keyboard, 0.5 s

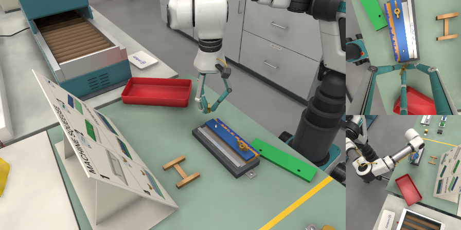R 75 500 599, 0 100 0, -99 0 13, 10, tips 0 -11 199, 10 7 198, -10 7 198. Camera 1427, -5 66 75, 100 7 0

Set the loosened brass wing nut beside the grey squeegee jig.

> a15 f21 w36 e56 x10 index 1 -1 0 middle -1 -1 0
